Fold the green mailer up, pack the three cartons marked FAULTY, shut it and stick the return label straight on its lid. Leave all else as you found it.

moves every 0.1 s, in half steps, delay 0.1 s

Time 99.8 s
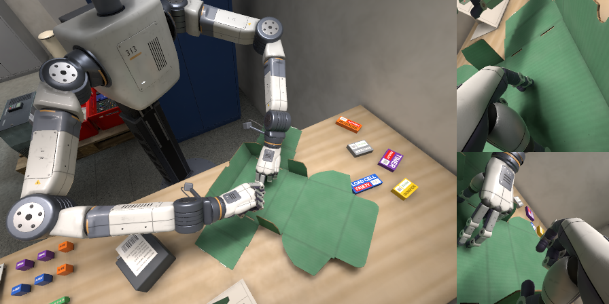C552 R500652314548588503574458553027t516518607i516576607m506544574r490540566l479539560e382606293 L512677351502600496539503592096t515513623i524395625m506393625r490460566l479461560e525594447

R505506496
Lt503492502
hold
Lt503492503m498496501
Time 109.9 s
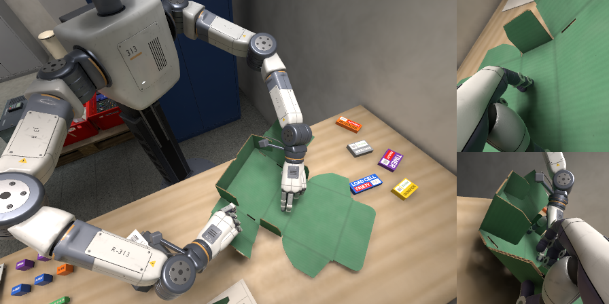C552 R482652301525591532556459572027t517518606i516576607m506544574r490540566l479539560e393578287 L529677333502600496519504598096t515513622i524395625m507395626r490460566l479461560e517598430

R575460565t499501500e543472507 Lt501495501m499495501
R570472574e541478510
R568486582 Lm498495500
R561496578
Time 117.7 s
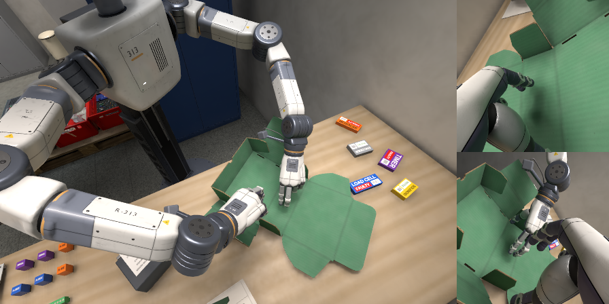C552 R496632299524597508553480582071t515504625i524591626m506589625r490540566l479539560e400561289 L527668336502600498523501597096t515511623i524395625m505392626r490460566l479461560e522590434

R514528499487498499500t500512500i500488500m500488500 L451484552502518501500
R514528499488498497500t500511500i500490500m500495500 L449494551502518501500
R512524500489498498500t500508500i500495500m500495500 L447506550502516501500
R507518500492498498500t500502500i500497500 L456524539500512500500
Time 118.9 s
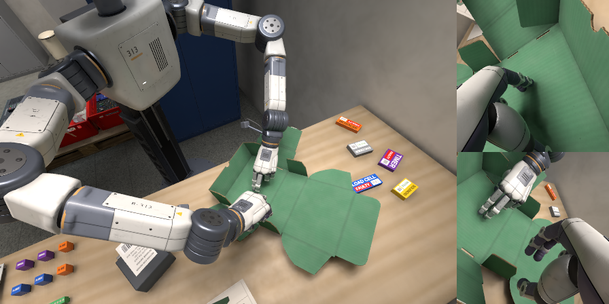C552 R499639299526596496551489585034t515523624i524572625m506572625r490540566l478539560e404562290 L509677352500600497539502592096t515513623i524395625m506395625r490460566l479461560e525591446

L501530503505500499500
L502530504t500498501m500498501
Lm500497501
Lt499496501
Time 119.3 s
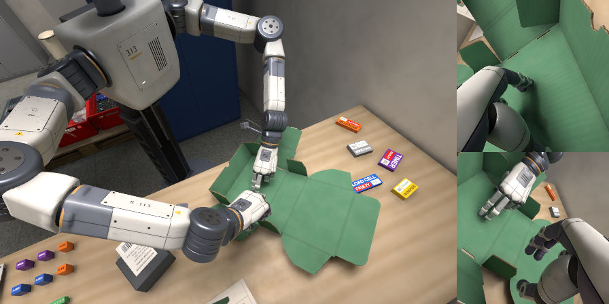C552 R499639299527596496551489585036t515522624i524572625m506573625r490540567l478539560e404562290 L509677352501600496539503592096t515515622i524395625m507396624r490460566l479461560e525592446

R515520506493498500500 Lm499496502
R534552518481496501500
R550578529471492502500e560520517 Lt499495502
R554586530469492501500 Lm498496502
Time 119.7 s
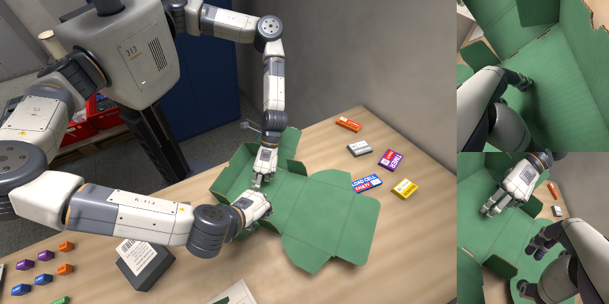C552 R501642300527596492550493586036t515522624i524572625m506573625r490540567l478539560e407563291 L509677352501600496539503592096t515514622i524395625m507395625r490460566l479461560e525592447

R545576517478494498500
R530564501 Lm498495501
R519552488
R516550484 Lt499495501
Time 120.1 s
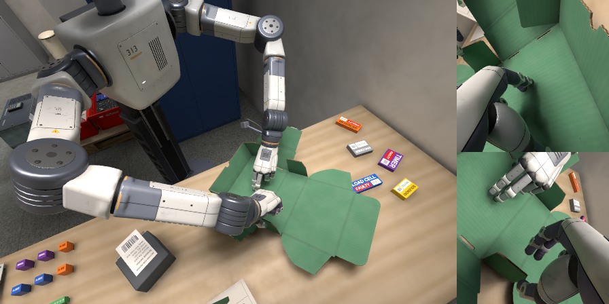C552 R509656305527594478547507588036t515522624i524572625m506573625r490540567l478539560e418568294 L509677352501600495539504592096t515513623i524395625m507395626r490460566l479461560e525592447

R514540488
R510526492 Lm498495500
hold
Lm498495500
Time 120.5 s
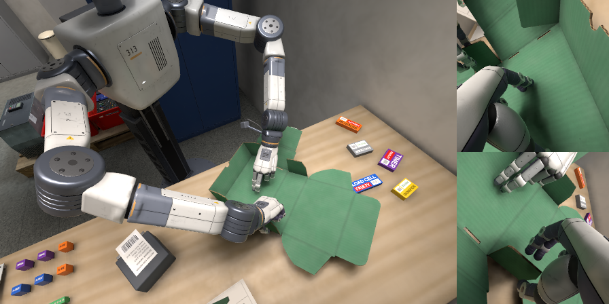C552 R511663303528594478547507588036t515522624i524572625m506573625r490540567l478539560e420574295 L509677352501600496539504592096t515513622i524395625m507394626r490460566l479461560e525592447

hold
Lt500494502m498494501
hold
Lt500494501
Rt500503500i500497500m500497500 Lm497494500
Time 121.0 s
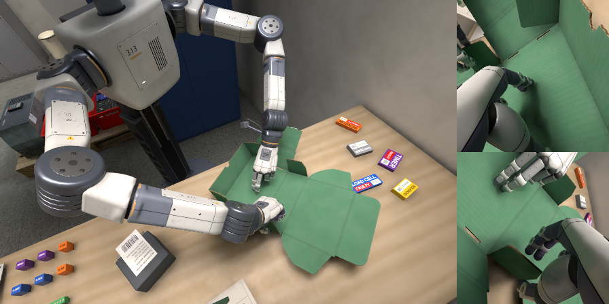C552 R511663303528594478547507588036t515522624i524572625m506573625r490540567l478539560e420574295 L509677352501600496539504592096t515512623i524395625m507394626r490460566l479461560e525592447

Rt500504500i500496500m500496500
Ri500496500m500496500 Lt499495501
Rt500503500i500495500m500496500
Rt500503500i500496500m500496500
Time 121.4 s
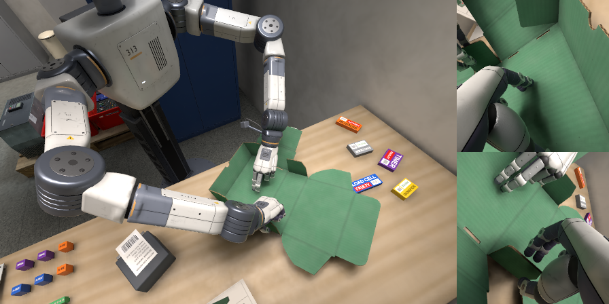C552 R511663303528594478547507588028t515525624i524568625m506569625r490540567l478539560e420574295 L509677352501600496539503592096t515512623i524395625m506393625r490460566l479461560e525592447

Ri500495500m500496500
Rt500503500i500495500m500496500
Rt500503500i500495500m500496500
Rt500503500i500495500m500496500
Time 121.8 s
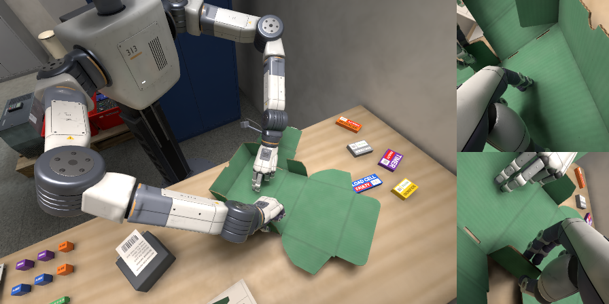C552 R511663303528594478547507588020t515528624i524562625m506564625r490540567l478539560e420574295 L509677352501600496539503592096t515512623i524395625m506393625r490460566l479461560e525592447

Rt500503500i500495500m500496500
Rt500503500i500495500m500496500
Rt500504500i500495500m500496500 Lm497496500
Ri500495500m500496500
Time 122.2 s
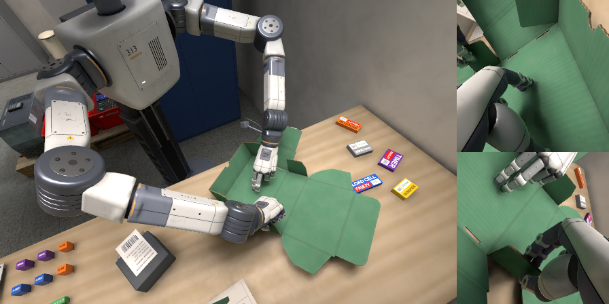C552 R511663303528594478547507588010t516532624i524556625m506559625r490540567l478539560e420574295 L509677352501600496539503592096t515512623i524395625m506393625r490460566l479461560e525592447

Rt499504500i500495500m500496500
Rt499504500m500495500 Lm498496500
Rt500504500m500495500
Rt500503499i499497499m500499499r500500499l501500499
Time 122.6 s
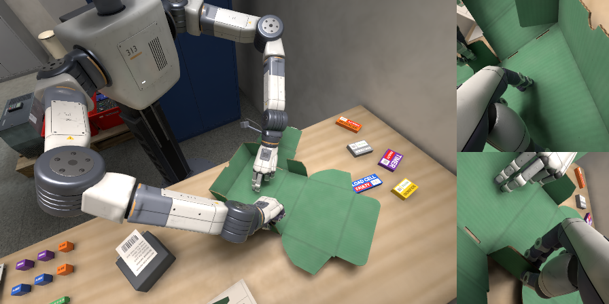C552 R511663303528594478547507588003t515535625i524552626m506553625r490540567l478539560e420574295 L509677352501600496539503592096t515512623i524395625m506393625r490460566l479461560e525592447

Rt501513495i498492496m500496497r500500497l501500498
Rt503523490i496487494m499492495l501500497
Rt503526488i496485493m499491494r500500497
Rt503525489i495484493m499491495r500500497l501500497
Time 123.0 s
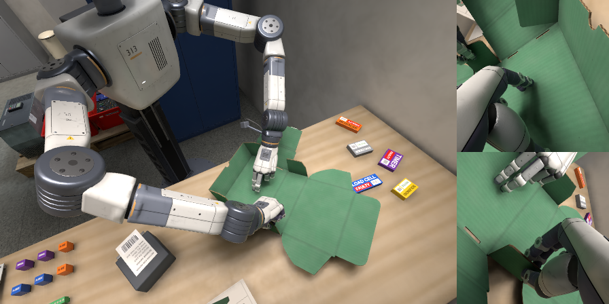C552 R511663303528594478547507588000t515538623i524552626m506550623r490540564l479539558e420574295 L509677352501600497539503592096t515512623i524395625m506393625r490460566l479461560e525592447

Rr500500497
Rm499494497r500500497l501500498 Lt500496501
Rt501526488r500500497l500500498
Lm498497501
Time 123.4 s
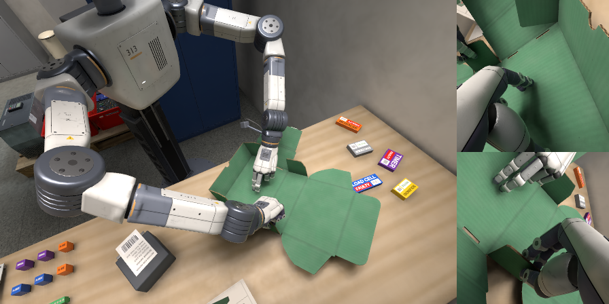C552 R511663303528593478547506588000t517537624i528550625m505549622r490540561l480539555e420574295 L509677352501600496539503592096t515512623i524395625m506393625r490460566l479461560e525592447

Rr500501497l500500498
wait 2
Ri491484493r499501499l500501499 Lt500495501
R501504498501500503500
R489498510500504507500
R475492523501506510500i491483492r500501499l500501499
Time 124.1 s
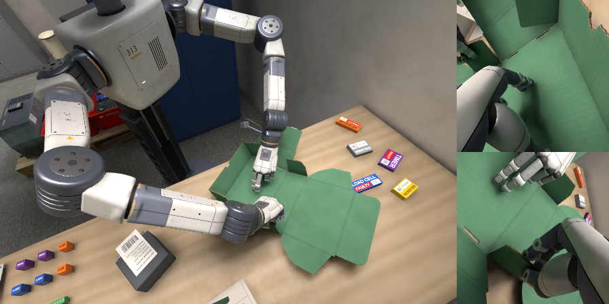C552 R511663303528594478547506588000t517537624i528550626m505549622r490541557l479540552e420574295 L509677352501600496539503592096t515512623i524395625m506394625r490460566l479461560e525592447

R466492531500508512500e489458496 Lm498496502
R462498533503510511500e482466494
R461504535503510511500e489476496
R462512533503510511500e486480496 Lm497496501
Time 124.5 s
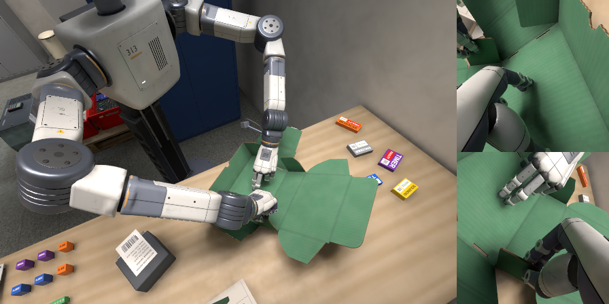C552 R505661308521595477551509585000t514537624i522550626m505549622r490542556l478541551e418567294 L509677352501600496539503592096t516512623i524395625m507394626r490460566l479461560e525592447

R463520532504510514500e492490498
R464528530504510514500e497500498 Lm497496500
R468530523505508512500e498502499
R475532518504508509500e500502500
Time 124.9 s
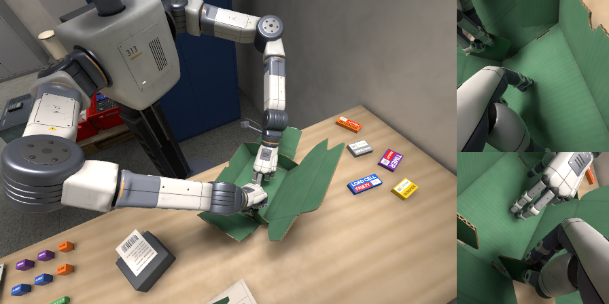C552 R498663314514596476556512582000t514537624i522550626m505549622r490542556l478541551e416565294 L509677352501600496539504592096t515512623i524395625m507394626r490460566l479461560e525592447

R481530512502506508500e500506500
R485528510502504508500
Ri497483492m501495498r500501499l500501500
R496514502502502504500 Lm497496500
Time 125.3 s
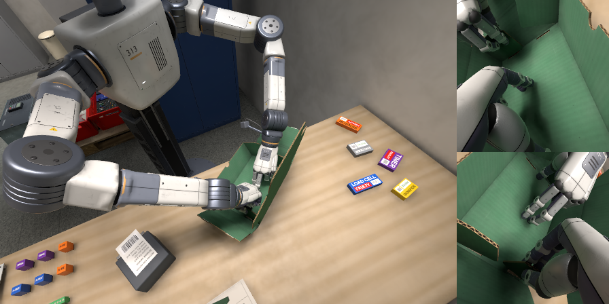C552 R493667317509597476559514579000t514537624i522550626m505549622r490542556l478541551e416565294 L509677352501600496539503592096t515512623i524395625m506393625r490460566l479461560e525592447

hold
hold
Ri497484492m499496498
hold
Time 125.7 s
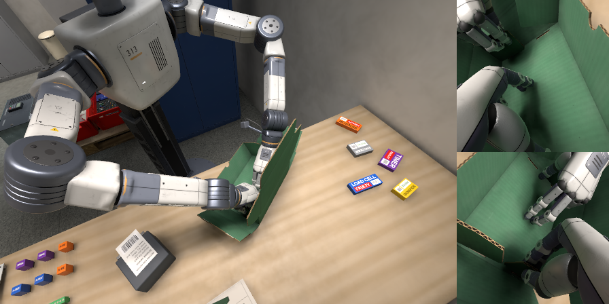C552 R493668317508597477560514579000t514537624i522550626m506549622r490543556l478542551e416565294 L509677352501600496539503592096t515512623i524395625m506393625r490460566l479461560e525592447

hold
hold
hold
hold
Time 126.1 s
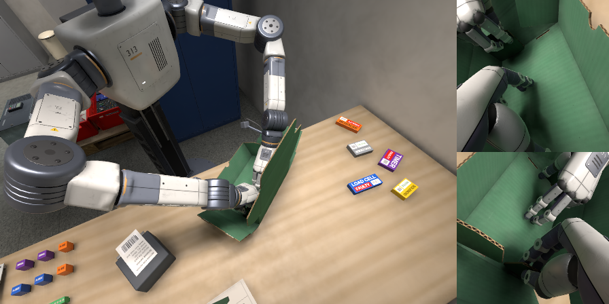C552 R493668317508597477560514579000t514537624i525549625m505549622r490543556l478542551e416565294 L509677352501600496539503592096t515512623i524395625m506393625r490460566l479461560e525592447

hold
hold
hold
hold
Rt504527488i493484492m500496499 Lm497497501
hold
hold
hold
hold
Rt505527488i493483492
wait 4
Lt499496500
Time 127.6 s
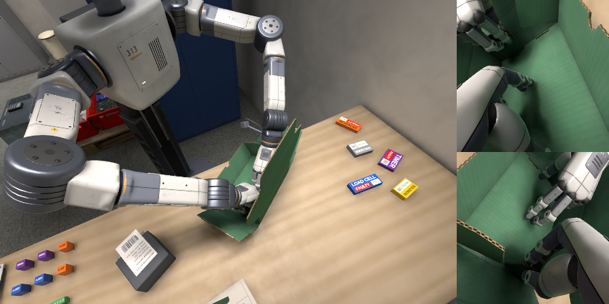C552 R492668317508597477560514579000t513537624i522550625m505549623r490543556l478542551e416565294 L509677352501600496539503592096t515512623i524395625m506394625r490460566l479461560e525592447

hold
hold
hold
Lt499495501
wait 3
Lt500495501
hold
L501522503t500481504i500509501m499507501
Rt507527488i496483492 L500494504t500479503i500512501m500512500
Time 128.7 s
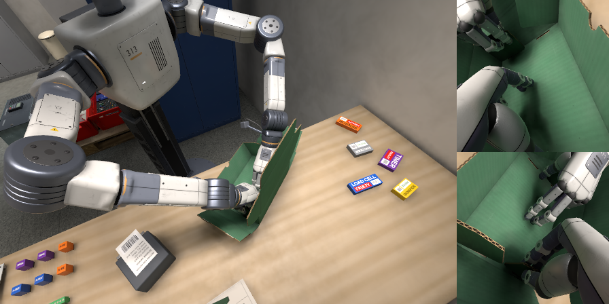C552 R492668317508597477560514579000t513537624i522550625m505549623r490543556l478542551e416565294 L509677352501600496539503592096t515513622i524395625m506394625r490460566l479461560e525592447

L499464506504500500500i500512500
L497434505i500510500m501512500
L498418511t500494500i500509500m500512500
L503420523499500502500t500500499i500504500m500511500
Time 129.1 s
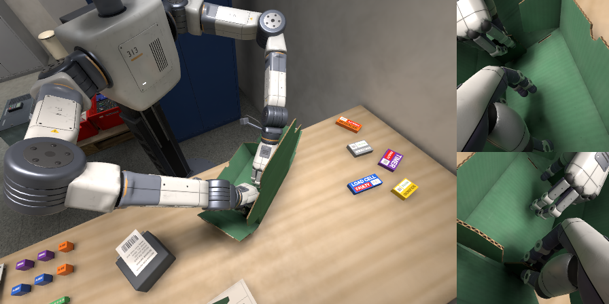C552 R493668317507597477560514579000t515537624i524549625m505549623r490543556l478542551e416565294 L509673353501600498539501592072t515494625i523409626m506405625r490460566l479461560e527587448

L509426536498498503500t500500499i500503500m500505500
L511434544t500502500i500499500
L511442548500496504500t501489500i500507500m500506499r500500498l500500499
L508462558t500498500i500500499m500501500r500501500l501500500
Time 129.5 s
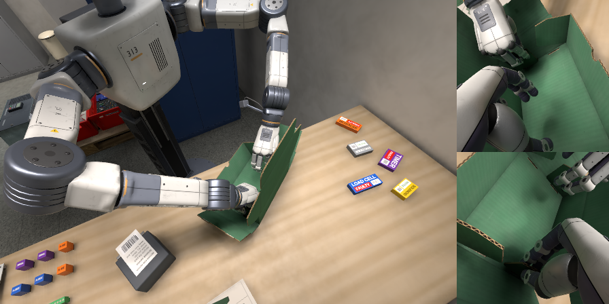C552 R493668317507597477560514579000t515537624i524549625m505549623r490543556l478542551e416565294 L510657359500600497538503592062t515492624i523415626m506415625r490460566l479461560e529577457

L504482568501498503500t501488499i500505499m500506499r500500499l500500499
L501494573500498500500t500504500i500498500m500498501r500500501l500500501
L501496566
L500498539
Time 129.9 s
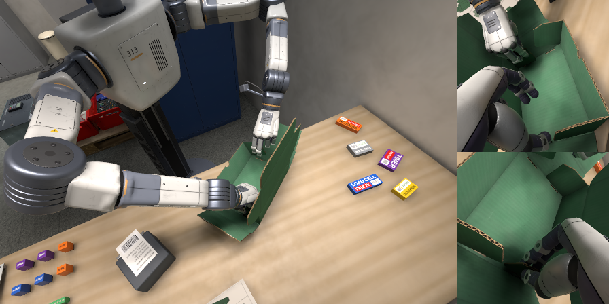C552 R493668317507597477560514579000t515537624i524549625m505549623r490543556l478542551e416565294 L511651371499600497537503593050t516484624i523419625m506419625r490460565l478461559e530574470

Lm500499500
hold
Ri494483491m500497499
hold
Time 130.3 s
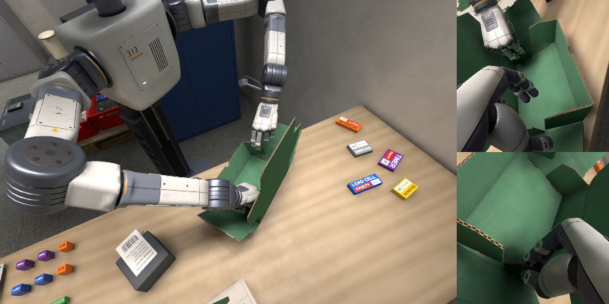C552 R493668317507597477560514579000t515537624i524549625m505549623r490543556l478542551e416565294 L511651377499600497536503593058t515490624i523417626m506417626r490460566l478461560e529573475

hold
hold
L499500502
hold
hold
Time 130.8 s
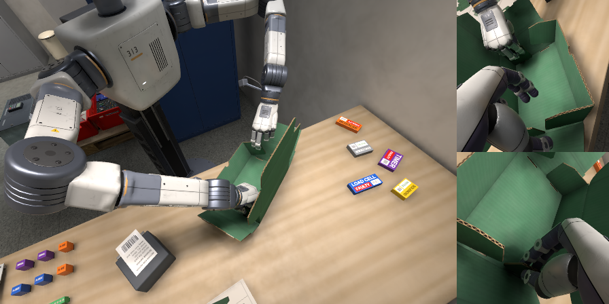C552 R493668317507597477560514579000t515537624i524549625m506550623r490543556l478542551e416565294 L510651377499600497537503593058t515490624i523417626m506417626r490460566l478461560e529573475

hold
L500510500t500493500i500507500m500507500
L500518500t500488500i500512500m500512500
L499526502500498500500t500488500i500512500m500512500
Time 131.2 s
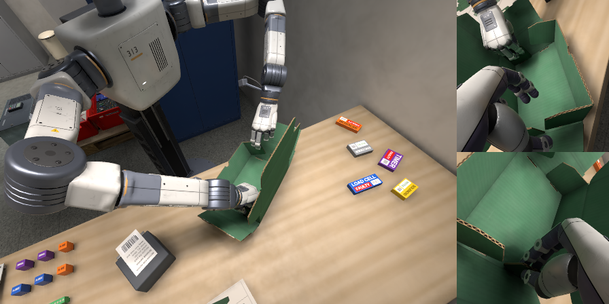C552 R493668317507597477560514579000t514537624i524549625m506550623r490543556l478542551e416565294 L510651377499600497536503593052t515487625i523420626m506420626r490460566l478461560e529573475

L499526502t500498500i500501500m500502500l501500499
L499526502t500489498i500505499m500506498r500500498l501500498
L499526502t500497500i500503500m500503500r501500500l501500500
L501526503502498501500t499500500i500501500m500501500r500500501
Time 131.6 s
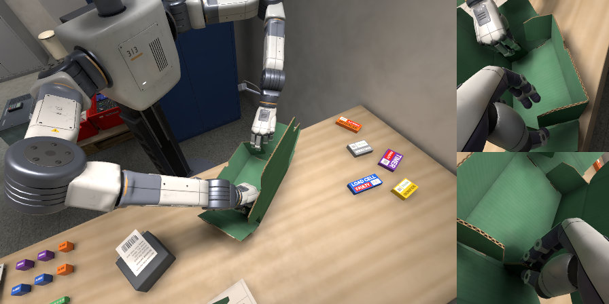C552 R493668317507597477560514579000t514537624i524549625m506550623r490543556l478542551e416565294 L510656377499600497536504593031t515475624i523429625m506430625r490460565l479461559e529575475

L502526501t500491498i500506499m500505499r500500499l500500499
Lt500501500i500501500m501500500r499500500l499500500
L500508500t500501500m500500501l500500501
Lt500505501m500498501r500500501l500500501
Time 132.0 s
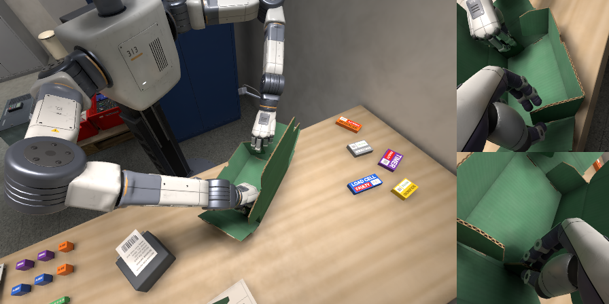C552 R493668317507597477560514579000t514537624i524549625m506550623r490543556l478542551e416565294 L510660378499600497535503594025t515472623i523433625m507432625r490460565l478461559e529577474

hold
hold
Lt500490501i498505500m497506501r500503501l502502501
Lt502481497i498511497m498511496
Lt503479496i499511497m499511496r500503501l501502501
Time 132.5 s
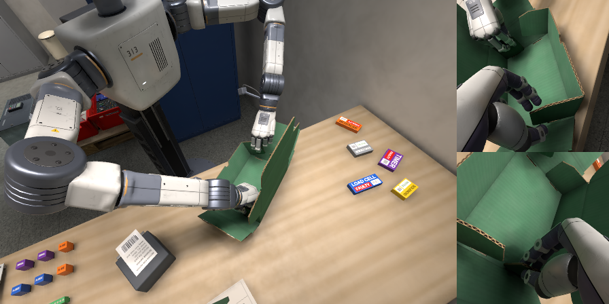C552 R493668317507597477560514579000t514537624i524549625m506550623r490543556l478542551e416565294 L510660378499600497535503594022t515471625i522434625m505434626r490461567l479462560e529577474

Lt504478493i499511496m500511495r500503501l501502502
Lt503481493i499511495m500510494r500502502
Lt503479490i499511495m500510494r500502502l501501503
Rt507528487i494482491m500496498 Lt504476487m501510494r500502502l501501503
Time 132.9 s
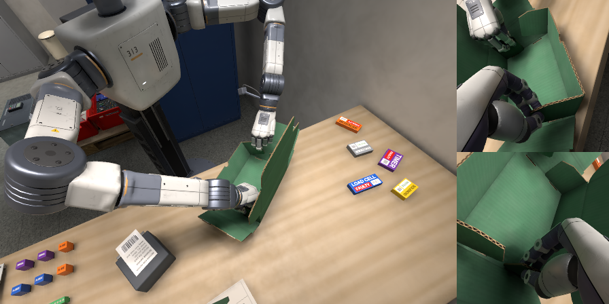C552 R493668317507597477560514579000t514537624i524549625m506550623r490543556l478542551e416565294 L510660378499600497535503594000t517456622i521443622m504443622r490465569l480464562e529577474

Lt503475485m501510494r500502502
Lr500502502l501501503
Ri496483491 Li499511495r500502503
Lm501511494l502501503
hold
